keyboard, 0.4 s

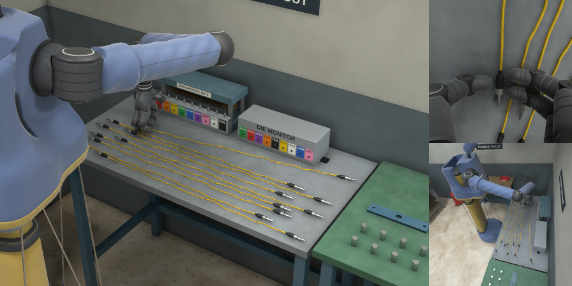R -277 1400 2271, 0 100 -1, -41 -1 -91, 23, tips 0 -24 159, 15 22 160, -15 22 160. Base. Camera 1414, 0 55 84, 100 0 0

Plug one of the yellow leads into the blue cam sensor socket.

> f13 w1 x11 thumb 0 4 0 index 0 -7 0 middle 0 -6 0
